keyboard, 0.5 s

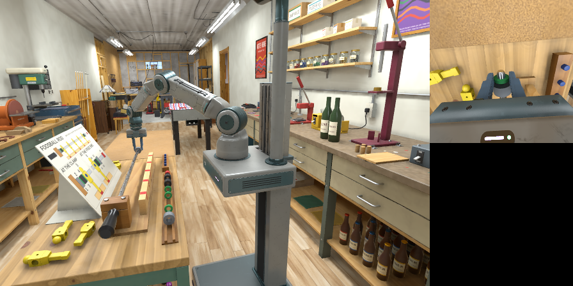R -472 384 1406, 0 100 0, 98 0 20, 29. Base. Camera 457, -1 25 97, 100 3 0

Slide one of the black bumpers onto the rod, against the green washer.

> r12 z13
